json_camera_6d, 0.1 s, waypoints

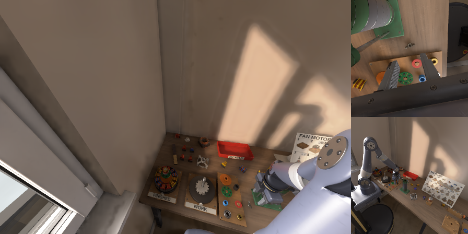R 400 383 563, 1 80 59, -11 59 -80, 43. Base. Camera 764, 0 -81 -59
{"arm": {"position": [0.400, 0.383, 0.563], "rotation": [0.993, 0.062, -0.096, -0.114, 0.591, -0.798], "gripper": 0.043}, "base": [0.000, 0.000, 0.000]}

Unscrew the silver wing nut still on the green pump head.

{"arm": {"position": [0.419, 0.320, 0.519], "rotation": [0.862, 0.302, -0.408, -0.508, 0.512, -0.692], "gripper": 0.043}, "base": [0.000, 0.000, 0.000]}
